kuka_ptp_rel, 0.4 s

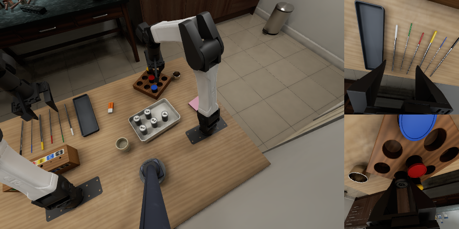R joints 12 20 97 45 98 23, 448 -225 53, 34 -8 -94, 22 98 0, 32. L joints 1 22 81 75 89 1, 397 293 110, 5 -1 -100, 0 100 -1, 75. Camera -102 -31 627, 43 -23 -87, -47 -88 0

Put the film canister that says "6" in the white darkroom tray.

R: PTP_REL {A1 -0.03, A2 -0.03, A3 -3.24, A4 4.26, A5 -0.03, A6 -0.03}
R: GRIP(29.0)
